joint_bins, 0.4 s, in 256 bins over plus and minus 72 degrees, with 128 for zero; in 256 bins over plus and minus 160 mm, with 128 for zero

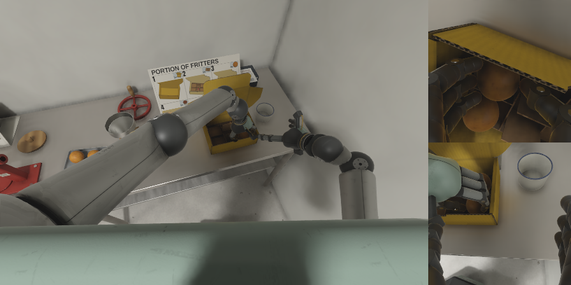R joints -10 16 17 117 -58 -42 130, 532 -261 998, 70 29 -65, 35 -94 -5, 126, tips 0 -76 145, 23 74 147, 0 74 147, -23 74 147. L joints 58 -17 -69 22 -52 -28 45, 606 -149 870, 16 -22 -96, -45 85 -27, 48, tips 0 32 146, 23 -27 147, 0 -33 147, -23 -28 146. Torso joints 904. Base. Camera 122 -4 1615, 51 -1 -86, -2 -100 0

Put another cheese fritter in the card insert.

128 128 128 128 128 128 128 255 128 128 128 128 128 128 128 128 128 128 128 128 129 133 129 140 122 124 135 128 128 133 128 128 120 128 128 122 128 128 121 128 128 128 128 128
